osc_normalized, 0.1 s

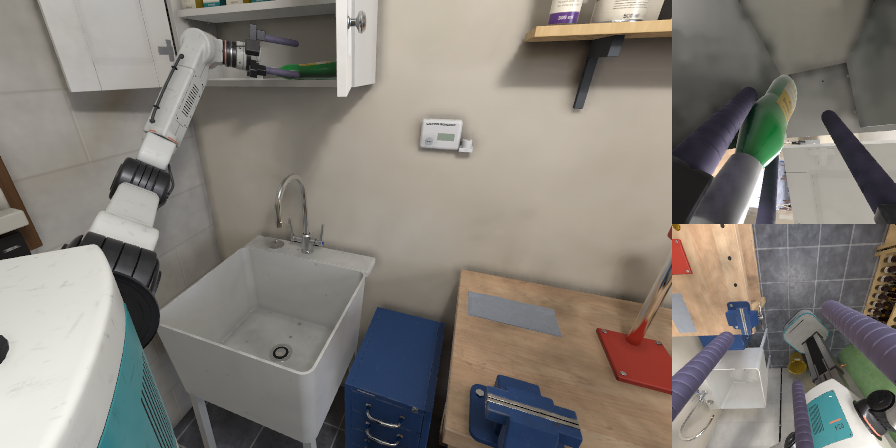R 614 -240 889, 0 0 -100, 0 -100 0, 116. L 512 782 1008, 98 -9 -16, 16 -2 99, 88. Camera 225 -210 1004, 34 83 -44, 92 -39 -2

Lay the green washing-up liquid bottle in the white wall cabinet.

[0.000, 0.000, 0.000, 0.000, 0.000, 0.000, -1.00, -0.034, 0.007, 0.001, -0.004, 0.002, 0.008, -0.51]
